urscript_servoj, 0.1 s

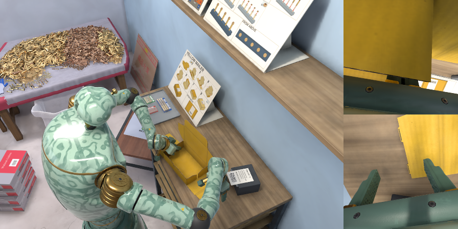R joints 73 45 -80 92 99 -100 72, 512 -271 52, 3 -6 -100, -10 99 -6, 75. L joints 76 23 -109 108 50 -102 142, 487 83 27, 67 9 -74, -13 99 0, 2. Torso joints 308. Base. Camera 21 -848 1346, 30 64 -71, 89 -46 -4
servoj([1.2695, 0.7920, -1.3987, 1.6056, 1.7287, -1.7526, 1.2588]) # right
rq_move(82) # right
servoj([1.3234, 0.3930, -1.9079, 1.8914, 0.8729, -1.7723, 2.4801]) # left
rq_move(250) # left
set_torso([0.308])
set_base([0.000, 0.000, 0.0000])

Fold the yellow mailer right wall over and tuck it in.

servoj([1.2160, 0.7700, -1.4096, 1.5387, 1.6763, -1.7099, 1.1908]) # right
rq_move(93) # right
servoj([1.3216, 0.3920, -1.9120, 1.8659, 0.8858, -1.7198, 2.4446]) # left
rq_move(255) # left
set_base([0.000, 0.000, 0.0003])
